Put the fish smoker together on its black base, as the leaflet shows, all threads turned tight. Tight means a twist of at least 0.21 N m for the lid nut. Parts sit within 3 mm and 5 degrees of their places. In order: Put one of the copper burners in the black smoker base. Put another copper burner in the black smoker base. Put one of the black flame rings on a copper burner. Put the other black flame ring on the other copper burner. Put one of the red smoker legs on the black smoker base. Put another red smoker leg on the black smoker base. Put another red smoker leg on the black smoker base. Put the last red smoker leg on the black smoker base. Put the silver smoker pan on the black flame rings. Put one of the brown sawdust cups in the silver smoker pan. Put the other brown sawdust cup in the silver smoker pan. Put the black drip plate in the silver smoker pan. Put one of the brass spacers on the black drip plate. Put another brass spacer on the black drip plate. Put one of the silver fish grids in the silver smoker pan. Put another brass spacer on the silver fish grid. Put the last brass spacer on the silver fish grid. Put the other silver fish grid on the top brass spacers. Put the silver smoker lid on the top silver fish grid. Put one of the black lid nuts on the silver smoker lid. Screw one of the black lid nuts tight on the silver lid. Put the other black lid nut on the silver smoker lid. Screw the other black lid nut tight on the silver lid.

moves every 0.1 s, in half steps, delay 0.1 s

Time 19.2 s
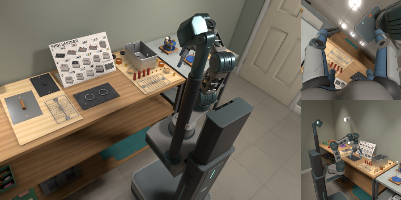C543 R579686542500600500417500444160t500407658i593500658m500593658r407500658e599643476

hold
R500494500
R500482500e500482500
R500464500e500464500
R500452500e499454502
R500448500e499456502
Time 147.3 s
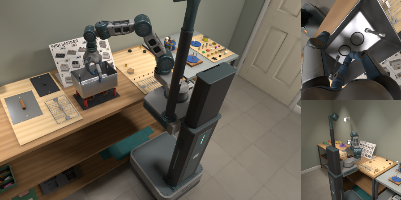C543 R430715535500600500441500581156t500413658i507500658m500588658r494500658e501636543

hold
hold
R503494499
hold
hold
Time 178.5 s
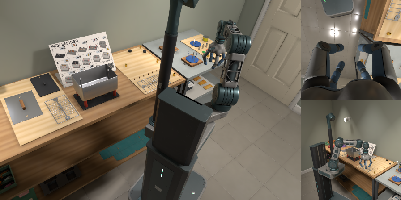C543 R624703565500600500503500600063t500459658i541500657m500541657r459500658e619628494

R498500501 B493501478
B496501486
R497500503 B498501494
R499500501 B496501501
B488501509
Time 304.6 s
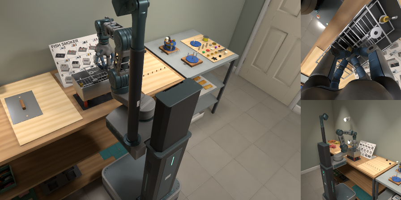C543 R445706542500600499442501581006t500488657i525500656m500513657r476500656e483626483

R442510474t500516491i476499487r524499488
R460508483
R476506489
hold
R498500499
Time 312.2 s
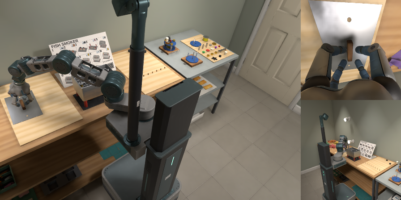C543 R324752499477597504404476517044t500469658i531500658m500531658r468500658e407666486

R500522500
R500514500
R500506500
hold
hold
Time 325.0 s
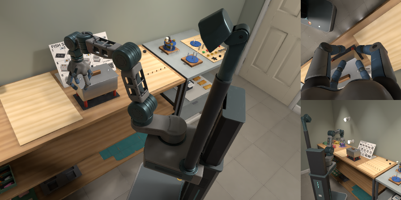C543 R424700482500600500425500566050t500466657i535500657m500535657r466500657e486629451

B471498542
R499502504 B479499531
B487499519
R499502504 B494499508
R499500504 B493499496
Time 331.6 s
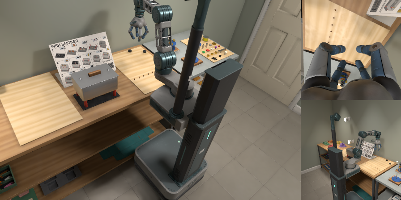C543 R495700633500600500476500597050t500466657i535500657m500535657r466500657e528629569

R503510510500498500500t500501500i499500500m500497500r502500500
R508522523500494500500t500507498i489500497m500488496r512500496
R514544545500486500500t500502499i497500499m500496499r504500499
R519560563500476500500t500509497i487500495m500487495r513500495
R522570572500470500500t500501500i499500500m500499500r501500500
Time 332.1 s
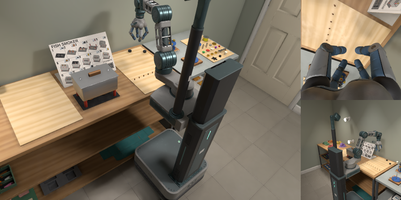C543 R497705638500600500471500596039t500470656i529500655m500528656r472500655e528630574

R522572575500468500500t500505499i492500498m500492498r508500498
R522572575502466501500t500495503i507500504m500508504r492500504
R522572575502466501500m500508503
R522572575502468501500
R522572575502468501500r496500501
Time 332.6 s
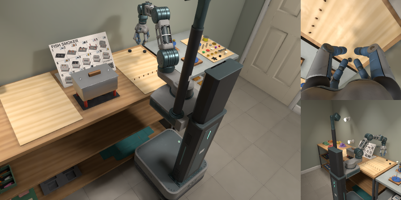C543 R503724657501600500444501583039t500470657i528500657m500528657r472500657e528640593

R522572575502466501500
R522572575502468501500
R522570572502470501500
R519564566502472501500
R517554552502480501500
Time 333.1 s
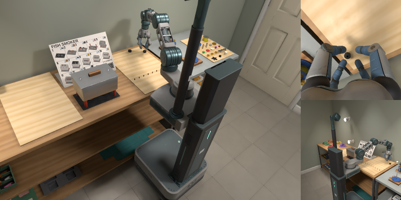C543 R508743677500600499423501563044t500468658i531500658m500531657r468500658e531659612

R512542538502488501500
R505530524502494501500
R500520510
R500510503
hold
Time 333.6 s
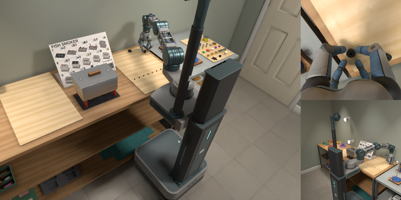C543 R511754686500600499416500555044t500468658i531500658m500531657r468500658e533673619

hold
hold
R500512500
R500522500501500498500
R500524500
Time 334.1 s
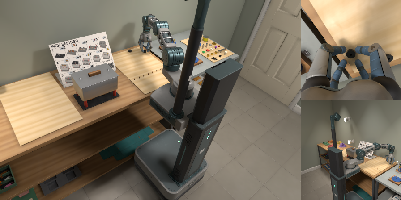C543 R511756686500600500416500555044t500468658i531500658m500531657r468500658e533673619

R498516499
R500508500
hold
R500500500
hold
Rt500506500i494500500m500495500r505500500
R500502500
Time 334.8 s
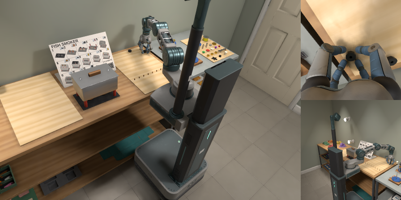C543 R511759686500600500416500555044t500468658i531500658m500531657r468500658e533675619

Rt500506500i494500500m500495500r505500500
Rt500506500i494500500m500495500r505500500
Rt500506500i494500500m500495500r505500500
Ri494500500m500498500r505500500
Rt500504498i494500498m500495498r506500498
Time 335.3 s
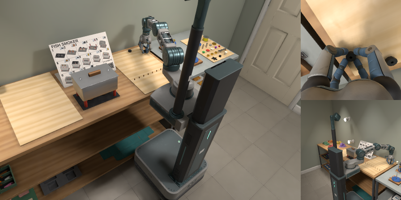C543 R511759686500600500416500555029t500477658i523500658m500525658r475500658e533675619

R500498500t500510495i486500493m500486493r514500493
R500494500t500515492i478500487m500478488r522500488
R500480500500498500500t500515492i477500487m500477488r523500488
R500464497500494500500i478500488
R495438486500482500500i479500488
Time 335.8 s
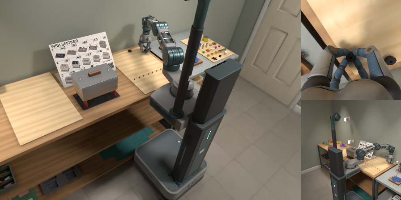C543 R511757686500600500416500554026t500479657i521500657m500524657r476500657e533674619

R488418472500472500500m500477488
R476416448500466500500
R468428428498464499500
R460448412498462499500
R457464402497462500500
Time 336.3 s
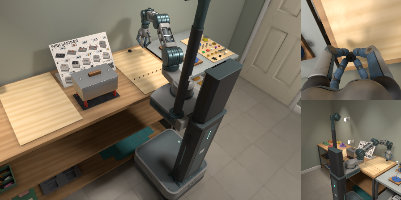C543 R507739676500600501405500532026t500479657i521500657m500524657r476500657e531655610

R455470398497462500500
R455472398498462499500
R455474398498462499500
R455474398498464499500
R455472398498464499500
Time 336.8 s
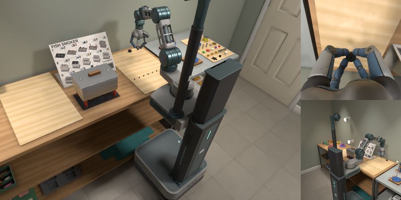C543 R495730649500600501400500497026t500479657i521500657m500524657r476500657e528638591

R454472400498462499500i479501489m499477488r523501488
R456472401497462500500
R457474400497464500500e495476432
R455474398500464500500t500513494i479501489m499477488r523501488
R453474397500462500500i480501489m499477488r523501488
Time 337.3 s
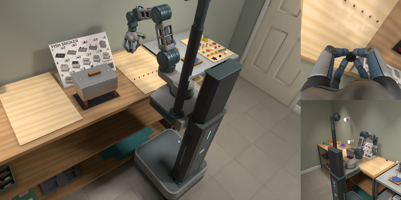C543 R483723623500600500407500464026t500479657i521500657m500524657r476500657e527630572

R457472400498462499500i480501489m499477488r523501488
R457472402498464499500i480501489m499477488r523501488
R454474400498464499500i479502489m499477488r523502488
R455474398499462502500i479502489m499477488r523502487
R457474400499462502500i480502489m499477488r523502487
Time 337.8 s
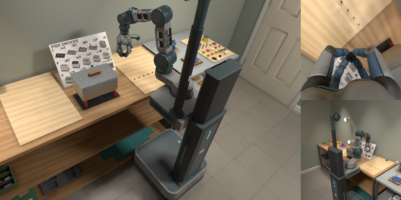C543 R471716595500600501425500434026t500479657i521500657m500524657r476500657e527626557

R457472400498464499500i480502489m499477488r523502488
R454472400498464499500i479502489m499477488r523502488
R455474401500462500500i479502489m499477488r523502488
R458476405499464502500i479502489m499477488r523502488
R461476410499466502500i479502489m499477488r523502488
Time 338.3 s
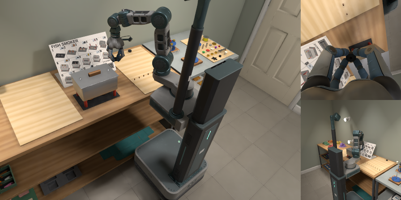C543 R459709569500600501452500412026t500479657i521500657m500524657r476500657e526625547

R468480425498472499500i479502489m499477488r523502488
R473484441498478499500i479502489m498477488r523502488
R481490462500486500500i479502489m498477488r523502488
R489494477500484500500i480502489m498477488r523502488
R495496489499456502500i480502489m498477488r523502488
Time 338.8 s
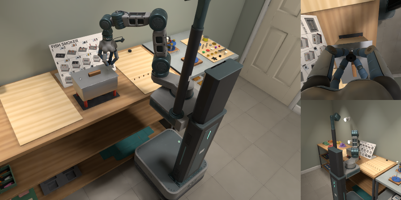C543 R451704550500600500473500404026t500479657i521500657m500524657r476500657e521625541

R500498497499424502500i479502489m498477488r523502488
R502500501500408500500i479502489m498477488r523502488
R500500500500404500500i480503489m498476488r523503488
R500500500500404500500i480503489m498476488r523503488
R502500501500404500500i480503489m498477488r523503488
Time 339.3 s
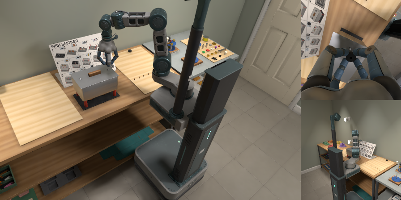C543 R450703549500600500537500407026t500479657i521500657m500524657r476500657e521626544

R500500500500404500500i480503489m498477488r523503488
R499500502500412500500i480503489m498477487r523503487
R499500502500444500500i480503489m498476487r523503487
Ri480503489m498477488r523503488
Ri480503489m498477488r523503488
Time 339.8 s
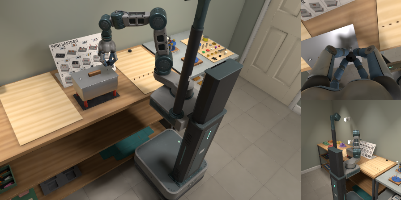C543 R450704549500600500591500459026t500479657i521500657m500524657r476500657e521626547

R500500500499500502500i480503489m498477488r523503488
Ri480503489m498477488r523503488
Rt500512494i480503489m498477488r523503488
Ri480503489m498477488r523503488
Ri480503489m498477488r523503488
R502502501500498500500i480503489m498476487r523503487
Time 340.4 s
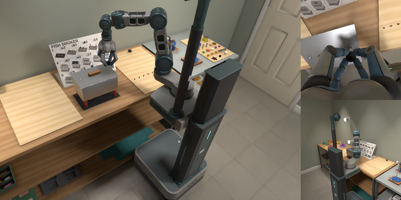C543 R450704549499600500592500461026t500479657i521500657m500524657r476500657e522626547

R502514501500492500500i480503489m498476487r523503487
R499526502498486499500i480503489m498477487r523503487
R498532503498482499500i480503490m498477488r523503488
R496532505498482499500i480503489m498477488r523503488
R500524503i480503489m498477488r523503488
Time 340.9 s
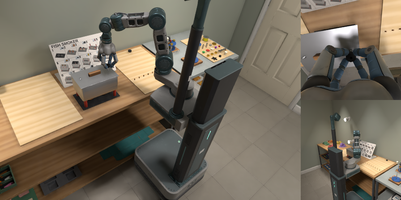C543 R450709549500600499596500471026t500479657i521500657m500524657r476500657e520627548

R500514500i480503489m498477488r523503488
R500510500i480503490m498477488r523503488
R500510500i480503490m498477488r523503488
R502512501i480503490m498477488r523503488
R502510501i480503490m498477488r523503488
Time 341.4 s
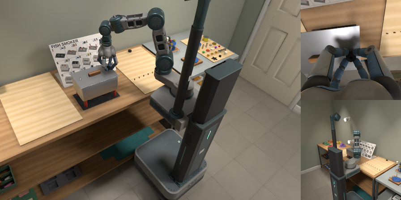C543 R450713550500600498596499474026t500479657i521500657m500524657r477500657e519627548

Ri480503490m498477488r523503488
Ri480503489m498476487r523503487
Ri480503489m498476487r523503487
Ri480503489m498476487r523503487
R502500501500506500500i480503490m498476488r523503488
R500500500500542500500i480503490m498476488r523503488
R500500500500582500500i480503490m498477488r523503488
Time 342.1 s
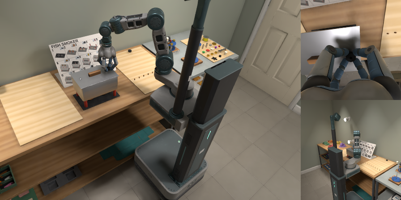C543 R450714550500600499596499472026t500479657i521500657m500523657r476500657e518627548

R500500500501602498500i480503490m497477488r524503488
R500500500500606497500i480503490m497477488r524503488e496496482
R500500500500606497500t499512495i480503490m497477488r524503488
R500500500501606498500i480503490m497477488r524503488
R500500500501606498500i480503489m497477488r524503487
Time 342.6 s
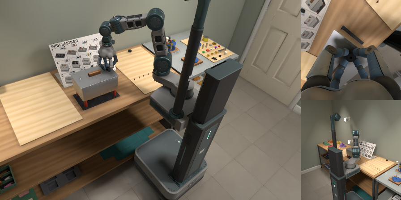C543 R450714550500600498541498409026t500479657i521500657m500524657r476500657e518626545

R498502499501606498500i480503489m497477487r524503487
R497502500501606498500i480503489m497477487r523503487
R497500500500606497500i480503490m497477488r523503488
R497500500500606497500i480503489m497477488r523503488
R499502502501606498500i479503489m497477488r523503488
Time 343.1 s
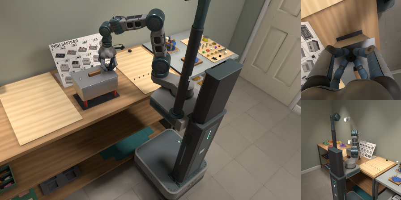C543 R450714549500600498447499415026t500479657i522500657m500524657r477500657e517626541

R499502502501606498500i479503489m497477488r523503488
R498500503500606500500i479503489m497477488r523503488
R498500503500608500500i479503489m497477488r523503488
R498502503501608498500i479503489m497477488r523503488
R499502502500606497500i479504489m497477488r523503488
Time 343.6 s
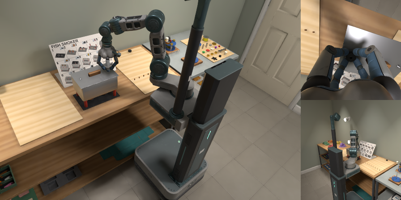C543 R450714549500600498400500496026t500479657i522500657m500523657r477500657e517626537

R498500503500606497500i479504489m497477488r523503488
R499500504501606498500i479504489m497477488r523503488
R499502504501606498500i479504489m497476487r523503488
R500502503501606498500i479504489m497477487r523503488
R499500504501608498500i479504489m497477488r523503488
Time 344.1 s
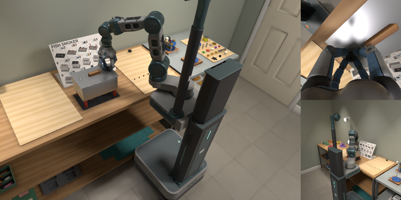C543 R450714549500600498441501580026t500478657i522500657m500523657r477500657e515626532

R500500503501608498500i479504489m497477488r523503488
R502500504501606498500i479503489m497477488r523503488e494502478
R502500504500606497500i479504489m497477488r523503488
R500502503500606497500i479503489m497477488r523503488
R502502504501606498500i479503489m497477488r523503488
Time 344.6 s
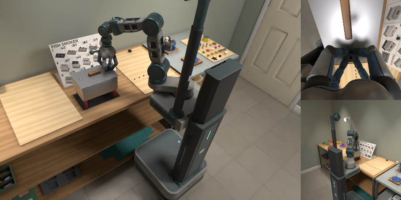C543 R450714549500600498534501594026t500478657i521500657m500523656r477500657e514626527

R503500502501606498500i480503489m497477488r523503488
R502500501501608498500i480503489m497477488r523503488
R502502501500600497500i480503489m497477488r523503488
R502500501500562497500i480503489m497477488r523503488
R502500501501524498500i480503489m497477488r523503488
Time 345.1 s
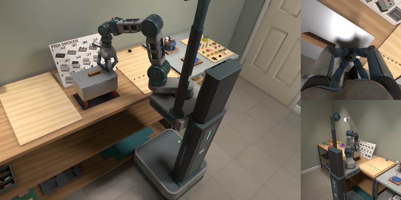C543 R450714550500600498596501526026t500478657i521500657m500523656r476500657e513627524

R502500501500504500500i480503489m497477488r523503488
Ri480503490m497477488r523503488
Ri480503490m497477488r523503488
Rt500509496i485503493m498482492r518503492
R502500501500496500500t500503499i495501498m499494498r506501498
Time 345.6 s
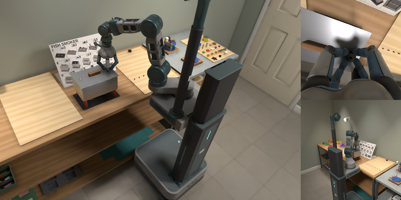C543 R450714550500600498599500516026t500478657i521500657m500523656r476500657e513627524

R502500501500492500500t500499500i501500500m500501500r499500500
R503502500500484500500t500497500i503500500m500503500r497500500
R503502500500472500500t500495500i505500500m500505500r495500500
R500500500500442500500t500492500i508500500m500507500r493500500
R500500500499412502500m500504500r497500500
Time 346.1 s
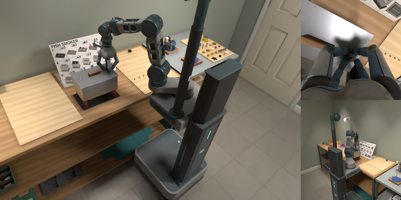C543 R450715550500600498594500533035t500473658i526500657m500527657r472500657e513627524

R500500500499398502500t500497500i504500500r499500500
R500500500500396503500i501500500
R500498500500396503500
R500498500499396502500
R502500501499394502500
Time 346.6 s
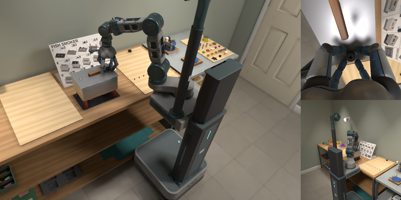C543 R450714549500600499530501595043t500469658i531500657m500530657r469500657e514626527

R500502500499394502500
R500500500499396502500
R499500502499396502500
R499500502499396502500
R500500500499396502500
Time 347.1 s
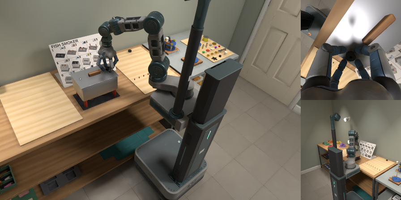C543 R450715550500600498438502579043t500469658i531500657m500530657r469500657e515626532

R500498500500396503500
R502500501500396503500
R500500500499396502500
R500500500499396502500
R500500500499396502500e501500508
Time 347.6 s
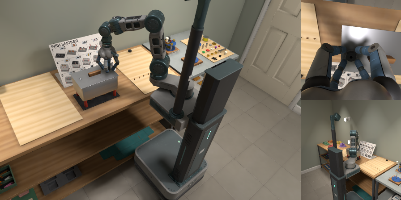C543 R450715550500600498400500494043t500469658i531500657m500530657r469500657e516626537

R500500500500396503500
R498500499500394503500
R500500500500394500500
R502500501500396500500
R501500498499396502500
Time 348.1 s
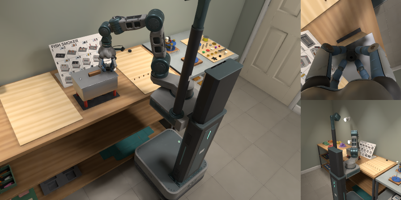C543 R450715550501600498448499415043t500469658i531500657m500530657r469500657e517626540

R502498501499396502500
R500498503500396503500
R500500500500396503500
R501500498499396502500
R500500500499396502500
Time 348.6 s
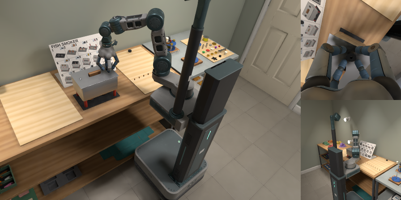C543 R450714550500600499540499408043t500469658i531500657m500530657r469500657e518627544

R499500502499402502500
R500500500499438502500
hold
hold
R500500500500500500500
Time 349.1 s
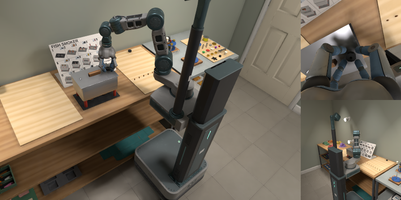C543 R450715550500600498583499444043t500469658i531500657m500530657r469500657e518627547

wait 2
R500500500500504500500t500506500i495500500m500496501r505500500
R502500501500508500500
R502500501500508500500t500506500i495500500m500496500r505500500
R500500500500510500500t500506500i495500500m500494500r505500500
R500500500500516500500t500506500i495500500r505500500
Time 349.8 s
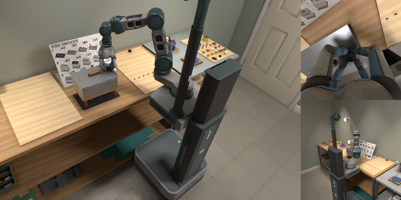C543 R450715550500600498580499440032t500475658i526500657m500526658r474500658e518627547

R500500500500528500500t500501500i495500500m500498500r500500499
R500500500501560498500t500504498i496500498m500494498r506500498
R500500500501594498500t500510495i488500494m500485493r515500493
R500500500501610498500t500514493i481500490m500478489r521500490
R500498500501612498500t500515493i479500489m500477488r522500489
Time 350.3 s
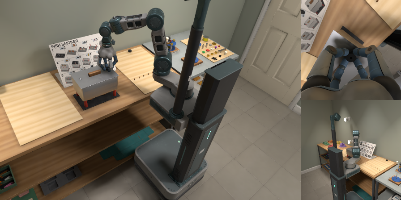C543 R450715550500600499538499408025t500479657i522500657m500523657r478500657e518627545

R500498500500612497500t500514493
R500498500500614497500
R500498500501614498500e496498478
R498498499501612498500
R498498499501612498500
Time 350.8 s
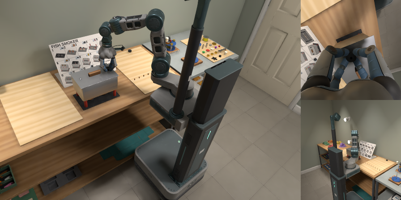C543 R450715550500600498440499420024t500480657i521500657m500523657r478500657e517626541

R499498502501612498500
R499498502501614498500
R499498502500614497500
R499498502500612497500
R499498502501612498500
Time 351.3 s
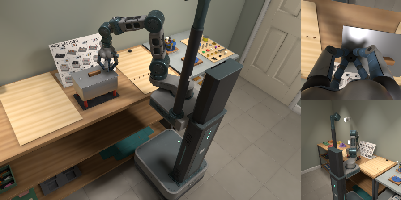C543 R450715549501600498401501511024t500480657i521500657m500523657r478500657e516626536

R499498502501614498500
R499498502501614498500
R499498502501612498500
R500498503500612500500
R500498503498612499500
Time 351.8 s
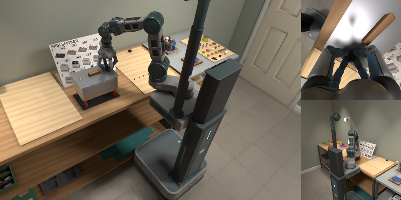C543 R450715549500600499459501591024t500480657i521500657m500523657r478500657e515626531

R500498503500614497500
R500498503501614498500
R502498501501612498500
R502498501501612498500
R500498503500614497500
